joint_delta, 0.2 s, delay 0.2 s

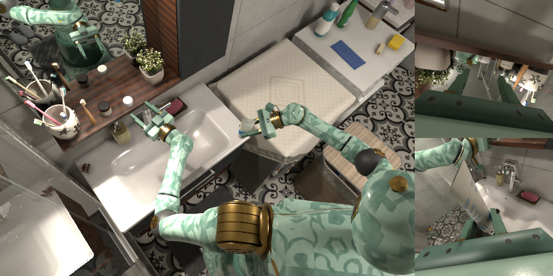R joints 60 -2 -80 51 -79 58 -91, 430 161 1181, -18 85 -50, 98 21 0, 30. L joints -3 35 -2 95 108 71 -110, 435 561 1232, 57 82 -1, -82 57 -1, 63. Torso joints 618. Camera -90 317 2157, 43 -2 -90, 10 -99 7

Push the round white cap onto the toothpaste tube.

R500502499505499498504470 L508500492469497483528500
